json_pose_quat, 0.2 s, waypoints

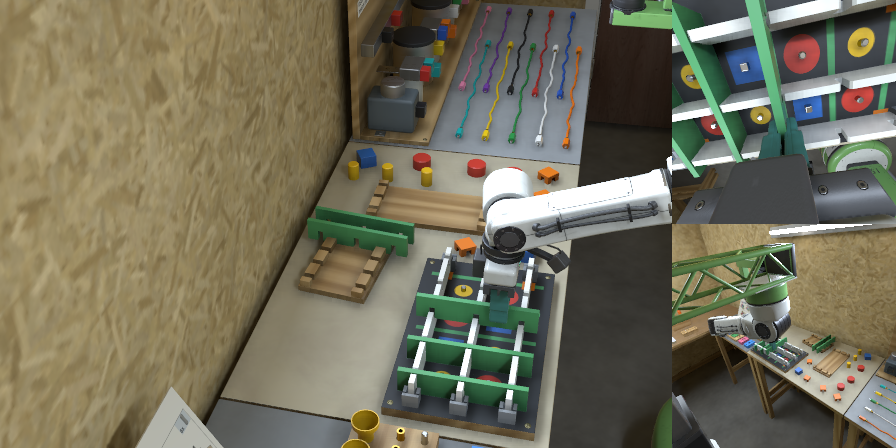R 575 374 78, 0 0 -100, 1 -100 0, 8. Base. Camera 474 1520 1081, 25 -77 -59, -96 -28 -4
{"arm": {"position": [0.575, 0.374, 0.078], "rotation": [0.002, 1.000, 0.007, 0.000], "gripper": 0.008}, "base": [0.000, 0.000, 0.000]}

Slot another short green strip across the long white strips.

{"arm": {"position": [0.575, 0.374, 0.065], "rotation": [0.001, 1.000, 0.006, 0.000], "gripper": 0.000}}
